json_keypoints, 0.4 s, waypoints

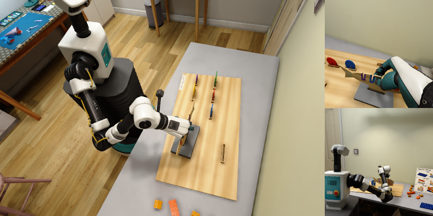R 559 -331 170, 19 41 -89, 96 -28 7, 0, tips 15 39 124, 23 54 126, 7 54 125, -10 42 56, -22 42 51. Base. Camera 605 -672 864, -20 51 -84, 98 16 -14
{"arm": {"points": [536.3, -380.1, 277.3, 549.2, -328.3, 169.3, 568.3, -334.0, 170.7], "thumb": [15.2, 39.4, 124.0], "index": [23.4, 53.6, 125.5], "middle": [6.6, 54.5, 124.9], "ring": [-10.1, 41.8, 56.1], "little": [-21.9, 41.7, 51.0]}, "base": [0.0, 0.0, 0.000]}

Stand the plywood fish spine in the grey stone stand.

{"arm": {"points": [535.6, -379.4, 264.7, 549.9, -327.0, 157.2, 569.0, -332.9, 158.7], "thumb": [16.3, 49.9, 120.2], "index": [23.0, 48.5, 123.7], "middle": [6.1, 50.6, 123.1], "ring": [-10.2, 42.0, 56.0], "little": [-21.5, 41.8, 50.9]}, "base": [0.0, 0.2, 0.000]}
